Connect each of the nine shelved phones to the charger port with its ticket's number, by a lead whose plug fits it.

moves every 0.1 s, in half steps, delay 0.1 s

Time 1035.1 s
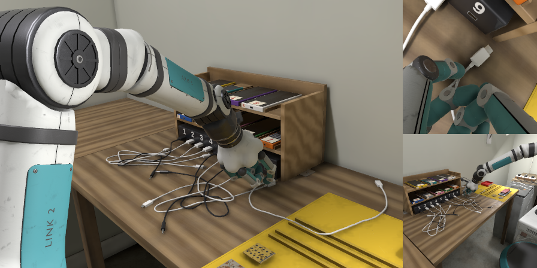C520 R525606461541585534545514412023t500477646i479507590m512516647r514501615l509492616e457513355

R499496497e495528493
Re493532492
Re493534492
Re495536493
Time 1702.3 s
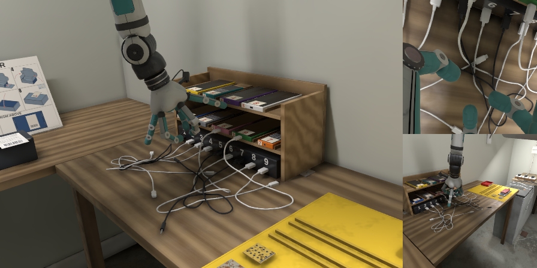C520 R484587491537593506498508400044t500470633i614463628m518524633r482524633l387464629e439431467

R491504463501536503500
R489504462499536502500
R489504462499536502500
R491504463501536503500
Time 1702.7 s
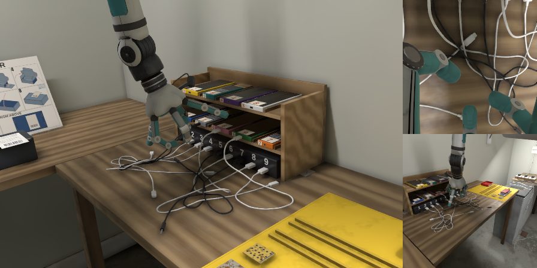C520 R482588484536593498474508404044t500470632i613463628m518524632r482524633l387464629e439431467

R491504463503534504500
R491504463501534503500
R491504463501536503500
R491504463501536503500
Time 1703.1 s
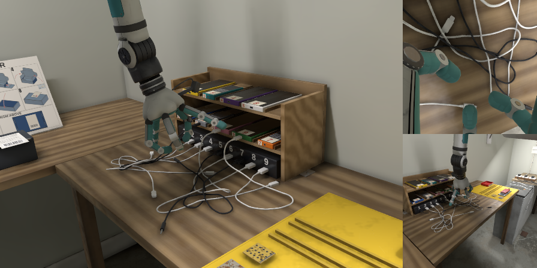C520 R480589476532594489449508415044t500470632i613463629m518524632r482524633l387464629e441431466

R491504463501536503500
R491504463503534504500
R491504463503534502500
R491504463502536501500
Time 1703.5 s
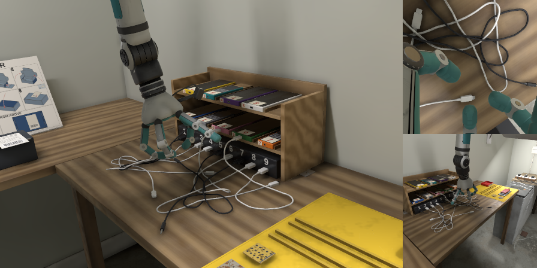C520 R478591467526595482425508434044t500470632i613463629m518524632r482524633l387464629e443432463

R491504463502536501500
R491504463503534502500
R489504462503534502500
R491502463502536501500
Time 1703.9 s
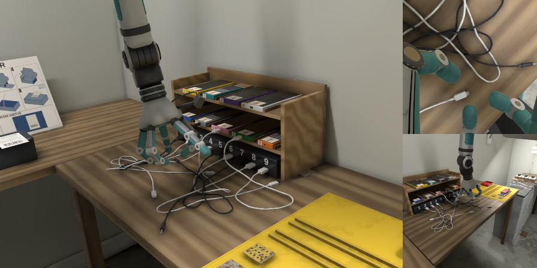C520 R476592460520596478412508454044t500470632i613463629m518524632r482524633l387464629e445432460

R491502463502536501500
R491504463503534502500
R492504461503534502500
R492504461503536499500
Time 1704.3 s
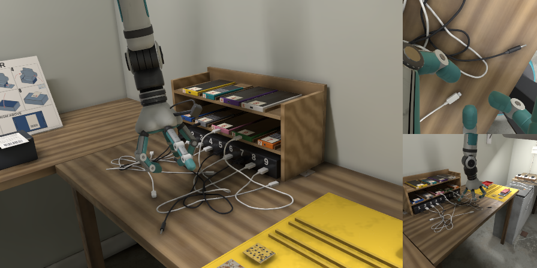C520 R474593452512596476402507480044t500470632i613463629m518524632r482524633l387464629e448433456

R491504463503536499500
R491504463503534499500
R491504463503534499500
R489504462504536500500
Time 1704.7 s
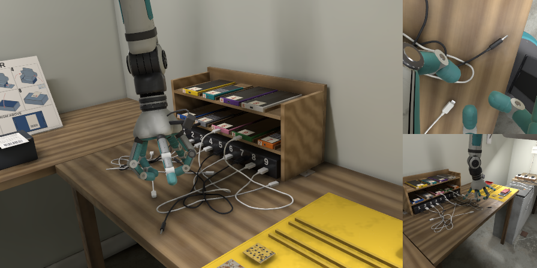C520 R473594445506597475401508507044t500470632i613463629m518524632r482524633l387464629e452433451

R489504462504536500500
R491504463503534499500
R493502471500526500500
R496502479500518500500
